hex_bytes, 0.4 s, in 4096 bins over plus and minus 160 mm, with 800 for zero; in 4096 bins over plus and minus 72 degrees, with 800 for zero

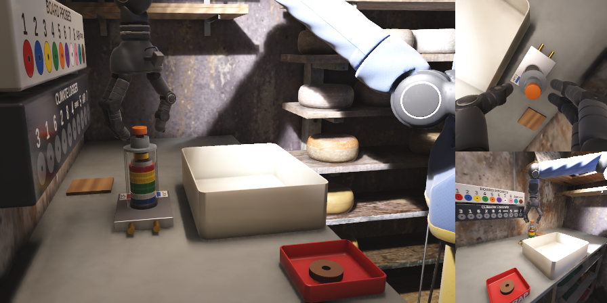R -185 160 870, 0 100 1, -76 1 -65, 69, tips 0 -46 176, 15 46 178, -15 45 178. Base. Camera 1222, 0 24 97, 100 1 0

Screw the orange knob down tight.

7F980875A8028017F28A2800800800800800800800800800800800800
